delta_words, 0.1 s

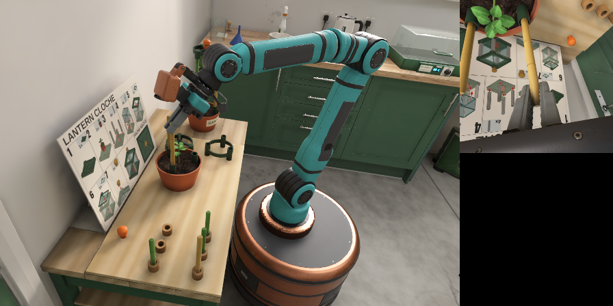R -123 427 693, -57 77 -29, 46 0 -89, 11. Camera 675, 6 58 81, 100 -10 0

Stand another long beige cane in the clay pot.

R down 8 close 11
